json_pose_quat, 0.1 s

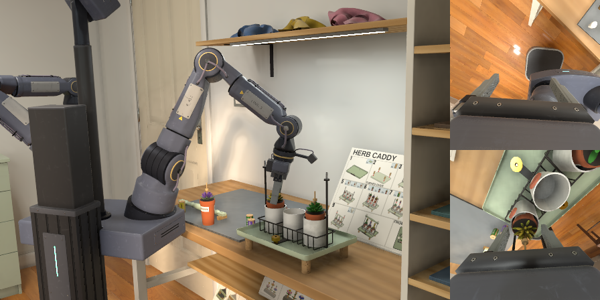R 176 -527 159, -4 20 -98, -98 -19 0, 68. L 221 269 288, 0 0 -100, 0 -100 0, 110. Base. Camera -1239 -980 564, 90 39 -17, 39 -92 -4
{"right": {"position": [0.176, -0.527, 0.159], "rotation": [0.066, -0.767, 0.633, 0.081], "gripper": 0.068}, "left": {"position": [0.221, 0.269, 0.288], "rotation": [0.001, -1.000, 0.000, 0.001], "gripper": 0.110}, "base": [0.000, 0.000, 0.000]}

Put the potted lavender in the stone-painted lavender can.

{"right": {"position": [0.177, -0.527, 0.192]}}
